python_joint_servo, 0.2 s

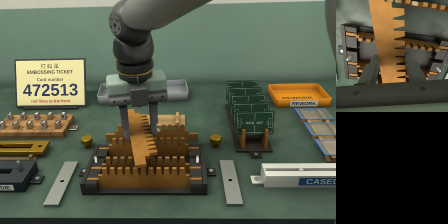R joints -38 19 9 99 -3 62 35, 387 351 884, 0 0 -100, 23 -97 0, 44. Torso joints 342. Camera -205 260 1239, 88 5 -47, 4 -100 -3
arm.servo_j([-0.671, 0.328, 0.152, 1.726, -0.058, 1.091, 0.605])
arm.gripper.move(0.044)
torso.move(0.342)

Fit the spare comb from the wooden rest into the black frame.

arm.servo_j([-0.732, 0.290, 0.131, 1.809, -0.047, 1.045, 0.855])
arm.gripper.move(0.034)
